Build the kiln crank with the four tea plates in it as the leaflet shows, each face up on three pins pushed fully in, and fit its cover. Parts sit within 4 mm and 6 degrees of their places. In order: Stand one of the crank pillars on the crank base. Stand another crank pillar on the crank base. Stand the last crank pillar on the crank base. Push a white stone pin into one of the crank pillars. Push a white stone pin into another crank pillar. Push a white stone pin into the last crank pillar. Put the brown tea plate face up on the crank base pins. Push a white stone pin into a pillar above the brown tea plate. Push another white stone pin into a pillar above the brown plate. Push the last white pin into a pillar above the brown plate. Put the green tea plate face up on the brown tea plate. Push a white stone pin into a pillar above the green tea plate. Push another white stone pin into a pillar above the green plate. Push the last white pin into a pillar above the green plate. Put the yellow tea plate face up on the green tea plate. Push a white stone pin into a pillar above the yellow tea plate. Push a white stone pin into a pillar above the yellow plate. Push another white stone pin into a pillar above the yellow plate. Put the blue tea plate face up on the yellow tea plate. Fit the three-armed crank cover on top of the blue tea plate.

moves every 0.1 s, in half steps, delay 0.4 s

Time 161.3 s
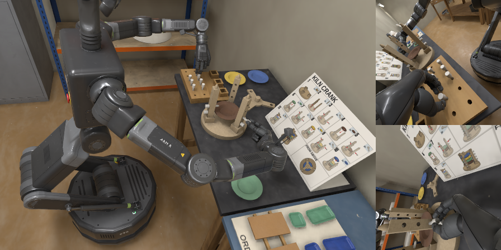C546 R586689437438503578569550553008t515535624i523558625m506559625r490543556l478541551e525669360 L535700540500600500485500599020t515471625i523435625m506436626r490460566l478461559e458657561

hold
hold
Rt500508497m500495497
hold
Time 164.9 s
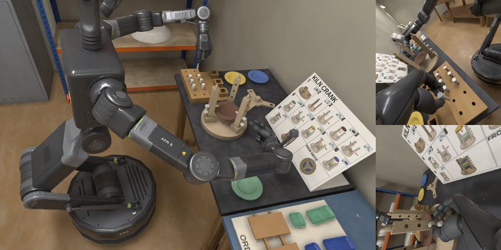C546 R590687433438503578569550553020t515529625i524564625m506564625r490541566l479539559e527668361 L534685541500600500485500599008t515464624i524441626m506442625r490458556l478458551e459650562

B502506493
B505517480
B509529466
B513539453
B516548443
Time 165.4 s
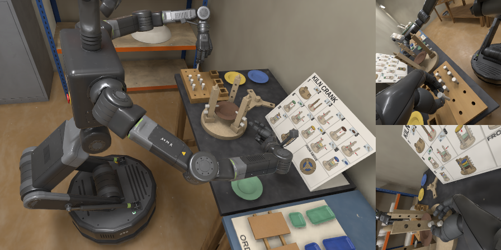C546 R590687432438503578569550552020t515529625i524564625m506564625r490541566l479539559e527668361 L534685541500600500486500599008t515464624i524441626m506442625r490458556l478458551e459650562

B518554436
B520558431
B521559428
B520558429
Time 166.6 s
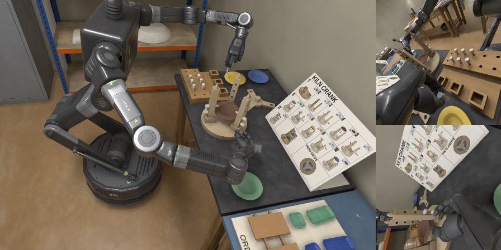C546 R573687418483503599585551513020t515529625i524564625m506564625r490541566l479539559e484668384 L576686540500600500535500594008t515464624i524441626m506442625r490458556l478458551e518650593

hold
hold
hold
hold
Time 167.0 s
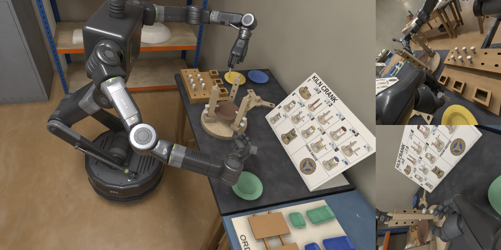C546 R571687416486503599586550511020t515529625i524564625m506564625r490541566l479539559e481668386 L578685538500600500537500593008t515464624i524441626m506442625r490458556l478458551e524650594

hold
Lt502492498i499506498
hold
R498498500498500500500 L498498502500498502500
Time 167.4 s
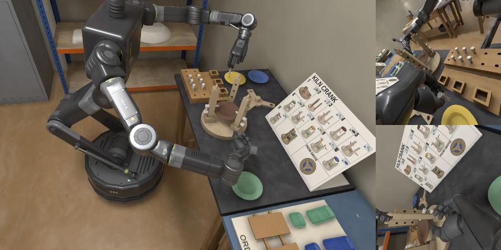C546 R571687416486503599586550511020t515529625i524564625m506564625r490541566l479539559e481668386 L578685538500600500537500593008t515464624i524441626m506442625r490458556l478458551e524650594

R501500492490500499500 L501498496499492508500
R503500480477498495500 L504498488497484518500
R508506461453498489500 L505498479495470534500
R512510443433498486500 L508500469491456551500
R516514432417496484500 L512502461489444565500
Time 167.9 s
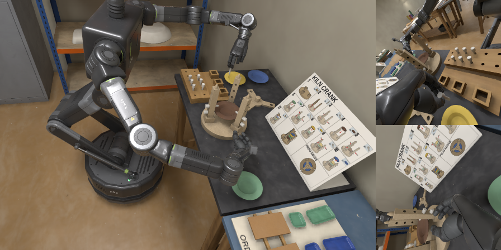C546 R571687416486503599586550511020t515529625i524564625m506564625r490541566l479539559e481668386 L578685538499600500537500593008t515465624i524441625m506442625r490458556l478458551e524650594

R517516424406494482500 L512504457490436571500
R518518420398494479500e489452480 L510506455489432575500
R517522424400496480500 L508506457487430577500
R514520433410496481500 L506506458487432577500e482548526
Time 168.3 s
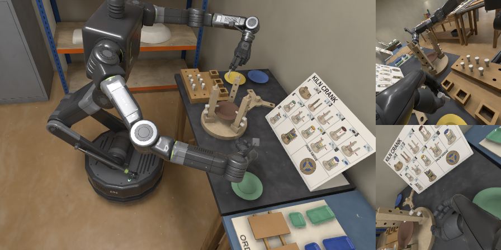C546 R573690407486536592589546496020t515529625i524564625m506564625r490541566l479539559e482661385 L579685533475597493514511598008t516465624i524441625m506442625r490458556l478458551e527651586

R512518445423496485500 L506508460487432575500e471552546
R509514463443496488500 L502508458489430577500e461556559
R505510480465498491500 L500506458489432577500t500492498m500503499e456550564
R501504492484500496500 L496508457488436571500e459538559
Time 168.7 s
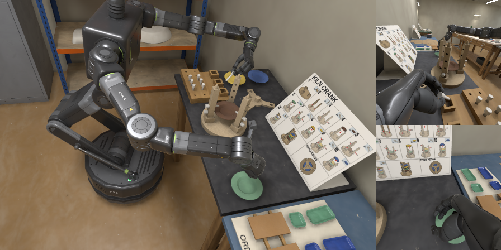C546 R578697388492589544594521474020t515529625i524564625m506564625r490541566l479539559e480652381 L580686521437568463458510590008t516465624i524441625m506442625r490458556l478458551e527658580

L492512458489442563500e465524549
L491512464491458547500
L488516470493472531500
L491512479498486516500
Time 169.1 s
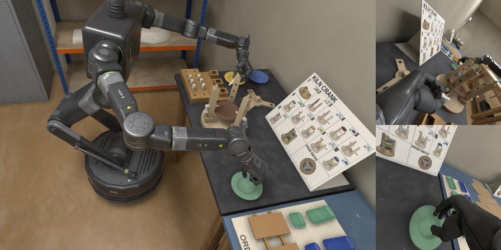C546 R580701377500600502596501472020t515529625i524564625m506564625r490541566l479539559e478650380 L581686510438525425421479558008t515465624i524441625m506442625r490458556l478458551e520669592

L495508489
L497502495
hold
hold
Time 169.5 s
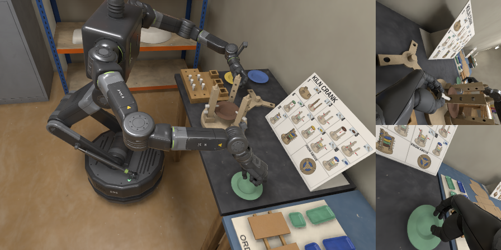C546 R580701376500600500596500472020t515529625i524564625m506564625r490541566l479539559e478650380 L581688501462501408419452533008t515465625i524441625m506442625r490458556l478458551e514673599

hold
hold
hold
Rt500498501i500504501m500501501
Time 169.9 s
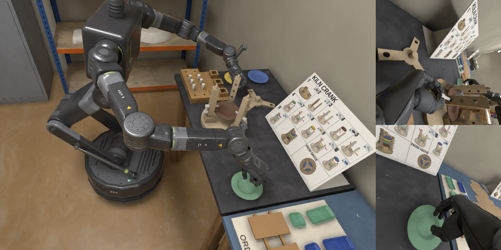C546 R580702376500600500596500472020t515529625i524564625m506564625r490541566l479539559e478650380 L581690499463500407419450532008t515465625i524441625m506442625r490458556l478458551e514673599

Rt499483502i501521501m500512502r500500503l500500501
Rt499461498i500540496m500532499r498509529l500499515
Rt500446486i499552485m499553489r496543548l497519540
Rt499455483i497543482m498547485r495581535l492561539
Rt500472483i497524486m498533484r498579508l489581510
Ri498510493r502546491l493562486
Rt501496495r503515493l499526484
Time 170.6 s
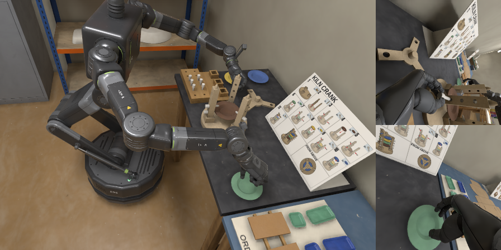C546 R580702376500600500596500472056t514511626i525586626m506578627r490540575l479538564e478650380 L581690499463500407419450532008t515465625i524441625m506442625r490458556l478458551e514673599

Rr502505496l501508491
Rl500505494 L498498502500498500500
L496498499
Rl500501499 L495498495
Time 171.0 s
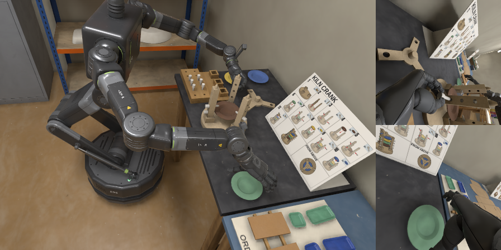C546 R580702376500600500596500472096t514465608i521628608m504628609r486625608l469615594e478650380 L581690499463500407419450532008t515465625i524441625m506442625r490458556l478458551e514673599

Rl500501500 L493498491498500500500
L492498487
L490498482
L489498478500498500500
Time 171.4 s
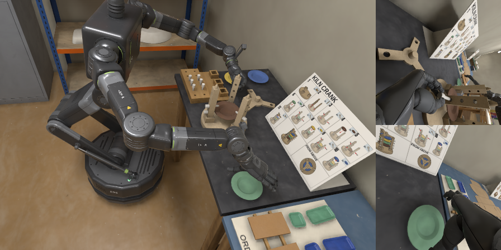C546 R580702376500600500596500472096t515464606i521629607m504630608r488630604l469625584e478650380 L580690499464500407419450531008t515465625i524441625m506442625r490458556l478458551e514673599

L486498474
L486498472
L488496472
L489496476
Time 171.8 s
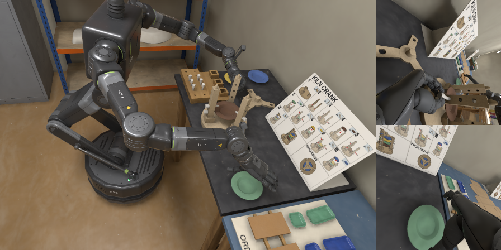C546 R580702376500600500596500472096t515464606i521629607m504630608r488630604l469624584e478650380 L579690496464499407419450531008t515465625i524441625m506442625r490458556l478458551e515674598

L490498484
L495498493
hold
hold
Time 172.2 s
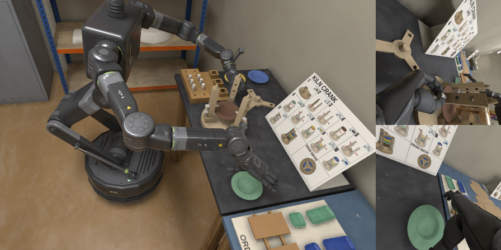C546 R580702376500600500596500472096t515464606i521629607m504630608r488630604l469624585e478650380 L577690490465499406419450531008t515465625i524441625m506442625r490458556l478458551e516674596

hold
hold
L498496502
hold
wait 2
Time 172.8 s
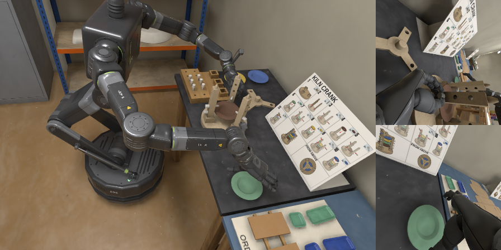C546 R580702376500600500596500472096t515464606i521629607m504630608r488630604l469624585e478650380 L576690487465499406419450531008t515465625i524441625m506442625r490458556l478458551e516674595

R497506504t500504505i500496504m500495504r500495505l502495506
R497518504
R498532502i500495504m500496504
R496540501498500500500t500503503i500495504m500496504r500496504
R498540502t500503502
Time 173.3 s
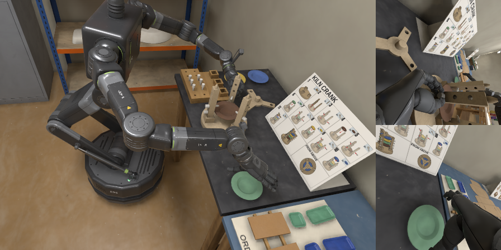C546 R580702376500600500596500472096t515464606i521629607m504630608r488630604l469624584e478650380 L576690487465499406419450531008t515465625i524441625m506442625r490458556l478458551e516674595

R498536502t500503502i500500501m500499500
R498524502t500502501i500498501m500499500
R498514502t500501500i500499500
Ri500498501 Lt502491498m500503499
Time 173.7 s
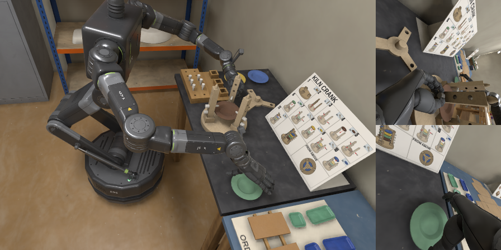C546 R580708377500600500596500472096t515468611i521624612m504625613r488625610l471619590e478653380 L576690487465499406419450531008t515465625i524441625m506442625r490458556l478458551e516674595

Rt500503502i500497502m500499501
Rt500505503
R498498502i500497501
Rt500498499i500499501m500498502r499496503l501497503 Lt501494498i499505498m500502499
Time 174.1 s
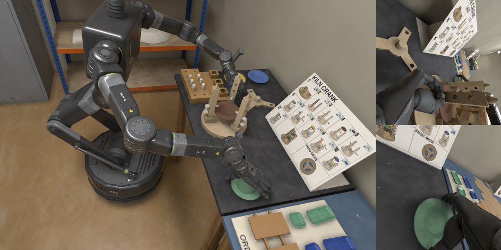C546 R580715376500600500596500472096t515471613i521621614m504622614r488623612l471619590e478655381 L576690487465499406419450531008t515465625i524441625m506442625r490458556l478458551e516673595

Rt500501501i500494504m500493505r499490506l501492507 Lt500498500i500502500m500501500
R498500502t500508505i500492506m500489508r500491506l500489509 L498496500t500501500i500499500m500499500
Rt500506504i500501499m500501499r500497502l500496503 Lt500501500i500499500m500498500
Rt500503501i500502498m500504497 Lt500502500i500498500m500498500
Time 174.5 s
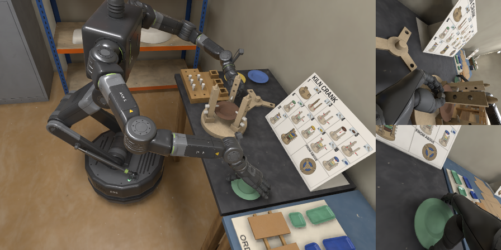C546 R580715377500600500596500472096t515476616i521618616m504621615r488623612l471619590e478655381 L576690487465499406419450531008t515465625i524441625m506442625r490458556l478458551e516674595

Rt500507502i500498500m500503497 Lt500502500i500497500m500497500
R500498502t500508502m500499499 Lt500506500i500494500m500494500r500501501l500501501
Rt500509503i500493503m500495502r500499501l500500501 L498498502i500497500m500495500r500503503
Rt500509503i499492503r500496502l500497502 Lt500503500m500498500r500502506l501502505
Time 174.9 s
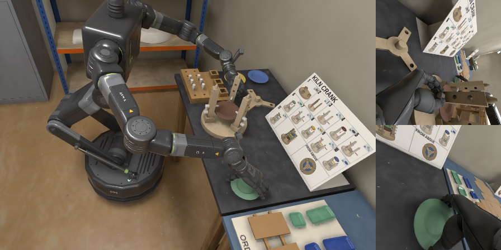C546 R580715377500600500596500472096t515477618i521616618m504616619r487614618l472610598e478655381 L576689487465499406419450531011t515466625i524440626m506440626r490458556l478458551e516673595

L501498508l501501504
Rt500509503i499492503l500498502 L504498517r500500503
Rt501510504i500492504m500498501 L506496529500502498500t500499500r500500502l500500502e498496512
R498496502 L505494539503504494500r500500502e496492516
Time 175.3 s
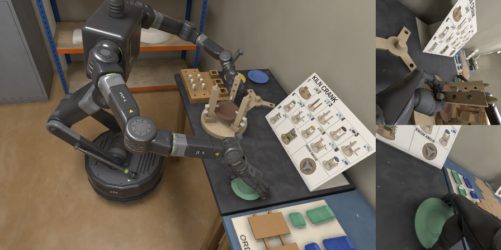C546 R580716376500600500596500472096t515481618i521616618m504616618r487615618l472611597e478656381 L576689487465499406419450531022t515472625i524435626m506435626r490460558l478459552e516673595

R498490502 L493490549508514483500t500500499r500500502l500500502e491490523
R498480502t500512504i499491504m500497502r500498501l500498501 L474486555515526466500r500500502e490488529
R497458506502498500500 L447488557524540447500r500500502l500500502e489480535
R498436514502496500500 L424486554530552434500e486470538
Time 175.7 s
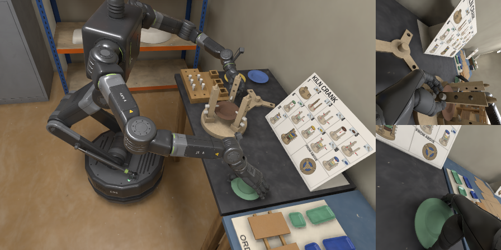C546 R580715376500600500596500472096t515481619i521616618m504615619r487612619l472609599e478656381 L577689491464500407419451531021t515471625i524435626m506435626r490460563l478461556e516673597

R494414527500492500500 L410488552533560424500e484464540
R490400543500488500500 L402492549536564420500l501500501e484460542
R490390559500482500500 L398494548536564418500e480458544
R487386575500478500500m500497500r500498501 L394496547536564418500
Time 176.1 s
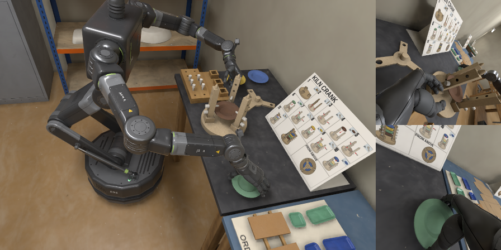C546 R580710377500600500596500473096t515481619i521616619m504615621r487611620l472607600e478654380 L568688503448526419416471545021t515471624i524436626m506435626r490460565l478461558e513670603

R484384585500474500500 L394498547538564421500
R483392591500472500500e513460506 L396500546535560424500
R484398597500470500500r501497501 L410506538529552436500
R481404602500470502500 L429514530523540449500
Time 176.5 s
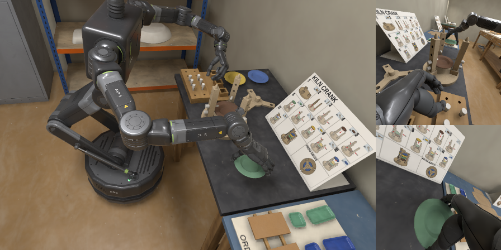C546 R578688388500600500599500483096t515481619i521616619m504615621r487611620l472607600e476647379 L547689515451577459437501578021t515472624i524436626m506435626r490460566l479461559e509661614

R480412608500468502500 L457522520514526470500
R480422614500464500500 L476530511508514487500
R479436620500464500500 L492530503503504496500
R478450626502462500500e540476534 L496526499
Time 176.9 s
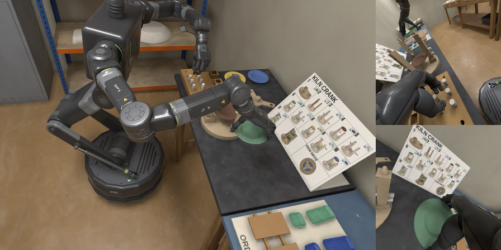C546 R575666407500600500600500505096t515481619i521616619m504615620r487610620l472607600e479639379 L528691526490599494476503597021t515472624i524436626m506435626r490460566l479461559e501654623

R478472626502462500500e539482536 L498518500
R476492622500462500500e537490536 L498510502
R479514604500468500500t498512503m501498500r500497501 L498504500
R485524579502476500500
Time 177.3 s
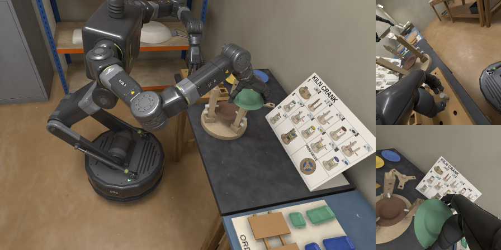C546 R571650433500600499595500531096t515481619i521616619m504615620r488610620l472607600e486633385 L525697528500600500485500599021t515472624i524436626m506435626r490460566l479461559e498655625

R492522545502486500500
R493514519500494500500
R495506505
R498500502
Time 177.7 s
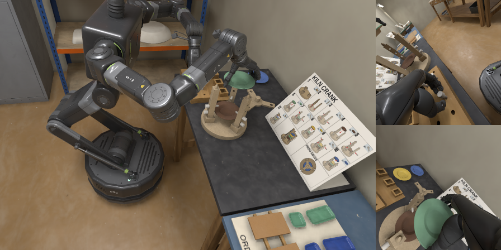C546 R567650458500600499584500554096t515482619i521616619m504615620r487610620l472607600e494631393 L525700528500600500485500599021t515472624i524436626m506435626r490460566l479461559e498656625

hold
hold
hold
hold
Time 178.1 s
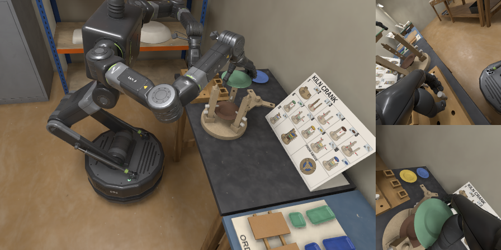C546 R566654462500600499581501558096t515482619i521616618m504615620r487610620l472607600e497633395 L525700528500600500485500599021t515472624i524436626m506435626r490460566l479461559e498656625

R498498498
R497496495 L498498498
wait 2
R498498500
hold
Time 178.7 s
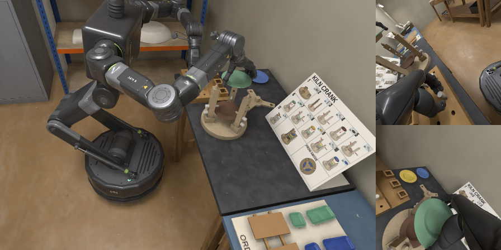C546 R566654462500600500581500558096t515482619i521616618m504615620r487610620l472607600e497633395 L525700528500600500485500599021t515472624i524436626m506435626r490460566l479461559e498656625

R498500500
R498502500502500498500
R498510500t499510503i500490504r501496501
R498518500502500500500
R498526500502500500500
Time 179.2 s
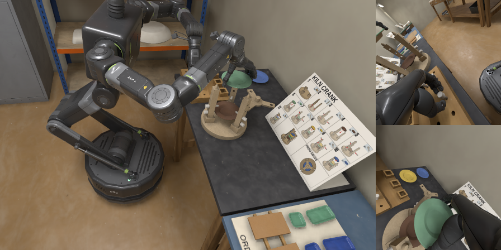C546 R566654462500600500581500558096t515482619i521616618m504615620r487610620l472607600e496633394 L525700528500600500485500599021t515472624i524436626m506435626r490460566l479461559e498656625

R498534500
R498540500
R498548500
R496554499
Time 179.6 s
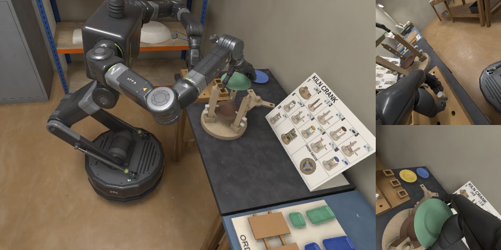C546 R566657462500600501581499558096t515481619i522616619m504615620r488610620l472607600e496635394 L525700528500600500485500599021t515472624i524436626m506435626r490460566l479461559e498656625

R498560500
R498562500e493524493
R498564500e491524493
R498556500
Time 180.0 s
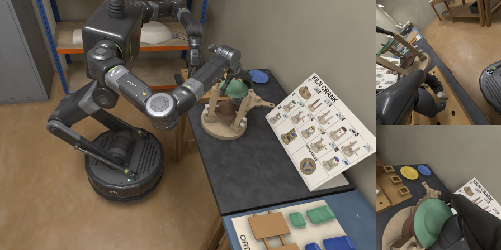C546 R566667462500600501581499558096t515481619i522616619m504615620r488610620l472607600e495640392 L525700528500600500485500599021t515472624i524436626m506435626r490460566l479461559e498656625

R498544500
R498532500
R498520500
R498510500
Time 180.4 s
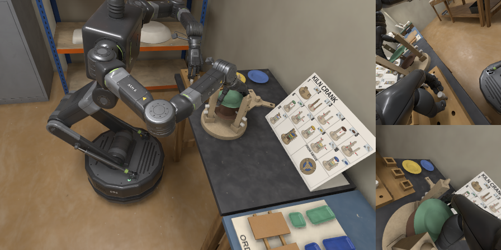C546 R566681462500600501581499558096t515481619i522616619m504615620r488610620l472607600e493646391 L525700528500600500485500599021t515472624i524436626m506435626r490460566l479461559e498656625

R498506500
hold
Rt500511503i498491503m500498500r500495502
hold
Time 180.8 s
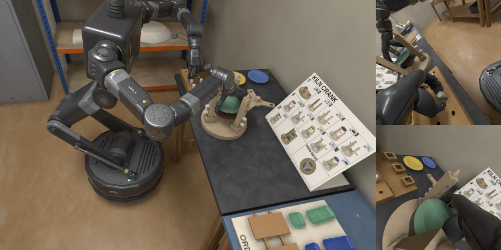C546 R566688462500600501581499558096t515481619i522616619m504615620r488610620l472607600e492650391 L525700528500600500485500599021t515472624i524436626m506435626r490460566l479461559e498656625

hold
hold
hold
R498500500t499508502i500492503r501497501 L498500498500502498500t500498500i500504500m500503500
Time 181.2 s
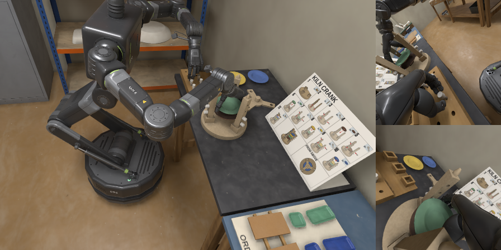C546 R566689462500600501581499558096t515482619i521616618m504615619r487610620l472607600e492650391 L525700528500600500485500599021t515472624i524436626m506435626r490460566l479461559e498656625

Rt500503501i500497501m500499500r500499500 L499502496t500495500i500506500m500506500
R498500500t500499500i500501500m500501500r500501500 Li500507500
Rt500498499i500501499m500501499r500501499l500501499 Lt500496500i499507499m500505499
Rt499498499i500501499m500502499r500502499l500503498 Lt500496500i499507499m500506499
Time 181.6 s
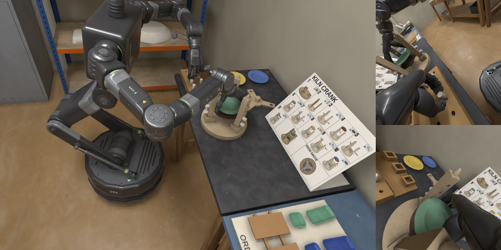C546 R566689462500600501581499558096t516482619i521616618m504615619r487610620l472607600e492650391 L525700528500600500485500599021t515472624i524436626m506435626r490460566l479461559e498656625

Rt501498498i500502498m500503497r500502498 Lt500501500i500501500m500505500
R498494500t500495497i500505497m500505497r500505497l500506496 Lt501496499i500502499m500500499
R498486500t501494496i500503498m500503498r500507495l500508493 Lt501491497i499503498m500501498r500500498l500500498
R498472500t498496497i500501499r500508495l500507494 L498494500t501491498i499503499m500500499r500500497
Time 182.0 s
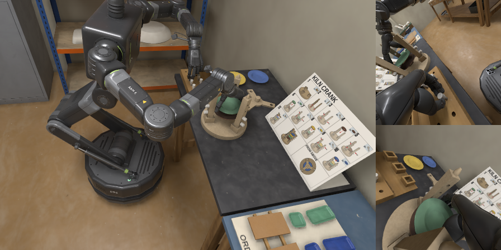C546 R566689462500600501581499558096t516480619i521618617m504617619r487611620l472607600e492650391 L525700527500600500486500599010t515468625i524443626m506442625r490460566l479461559e499656624

R498456500t499498498r501506496 L498486500m500502499r500500497l500500497
R498438500 L498472500i499504499r500500497
R498422500 L498462502t500494498i499505498r500500497l501499498
R498410500e507454505 L498458502r500500497l501499498
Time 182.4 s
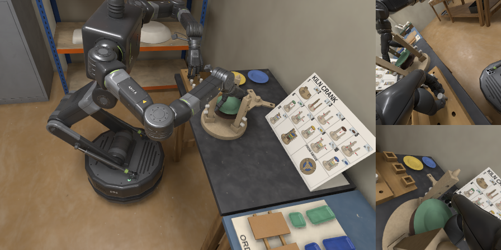C546 R566688462500600501581499558096t516474615i521622614m504621616r487618615l472615594e492650391 L525700527500600500486500599009t515467624i524444625m507443625r490460565l479461558e499656624

R498406500 L500458500m499503499r500499498l500499498
R496410499 L498466500t501493498r500499498l500500498
R498422500 L498476500i499504499l500499498
R498446502 Lr500499498
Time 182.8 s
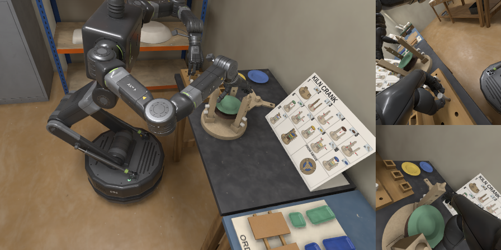C546 R566673462500600501581499558096t515475615i521621614m504621616r488622612l472618592e494645391 L525694527500600500486500599009t515467624i524444625m507442625r490460561l479460555e499654625

R498466500 Li499505499
R498484500 L498498498t501492498r500499499
Li499505498l500500499
L498496500r499499499
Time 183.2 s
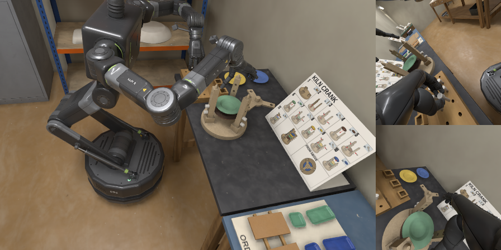C546 R566655462501600501581499558096t514473614i521621614m504621616r488622612l472618592e496635393 L525688527500600500486500599008t515467624i524444626m506443625r490459559l479459553e500652624

hold
hold
Rt501501501i500498502m500500501r500498500 Li499506498r500499499
Rt504505504i501493505m501496503r499480504l500494505
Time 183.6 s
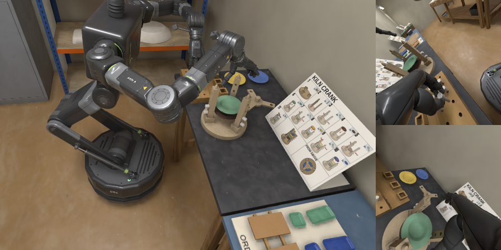C546 R566653462500600501581499558096t514473614i521621614m504621616r488622612l472618592e496634394 L525688527500600500486500599008t514466624i524444626m506443625r490458558l478458552e500652624

Rt499511507i502489508m502491507r500437494l503461515
Rt498513507i502488507m502487508r502426468l506430498
Rt501509505i501490505m501489506r503447452l507433465
Rt504505503r502480465l504463457
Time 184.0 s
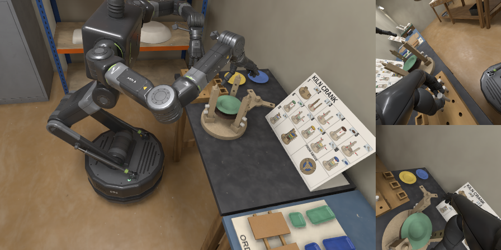C546 R566653462500600501581499558096t515474615i521620616m504621616r488620613l472618592e496634394 L525688527500600500486500599008t514466624i524444625m506443625r490457557l478459552e500652624

Rt501502501i500498501l501493471
Rr500500497l500500490
R496496499500498500500t498503501i500494501m500497500r500500495l501500496 L500498500500498500500
R484494502500496500500t499508501i500489501m500491500 L510490503497494506500e500490502
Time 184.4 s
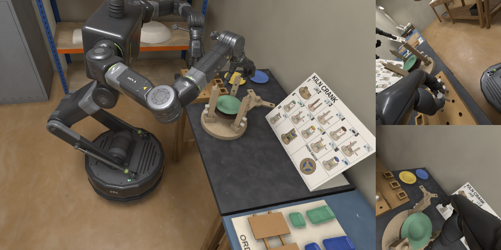C546 R566653462500600501581499558096t515486622i523607624m506607625r490542577l478540578e496634394 L525688527500600500486500599008t514466624i525444625m506443625r490457556l478459552e500652624

R469492508500492500500t500511501i500488500m500488500 L523480505494490513500
R441494520500482500500t500512500i500489500m500488500 L547462511488480527500t502492498i498506498l500500499
R419498531500472500500t500512500i501488500m500488500e480498481 L569450514482470540500
R406514547500464500500t500512500i501487500m500488500 L587444510476460553500
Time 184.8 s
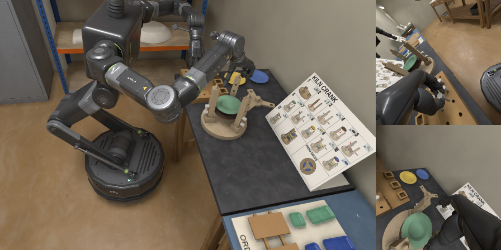C546 R565653462500600501581499559096t515489623i523601625m506604625r490540568l479539560e496634394 L525687527500600500484500599008t514466624i525444625m506443625r490457556l478459552e500652624

R402528563500460500500t500514500i500488500m500488500 L600446504473452563500
R415550575498460502500t500512500i500488500m500488500 L604458495470446568500
R427564585498460502500t500511500i500488500m500488500 L601470484470444570500
R443578589500462500500t500509500i500489500m500488500 L595484473470444570500
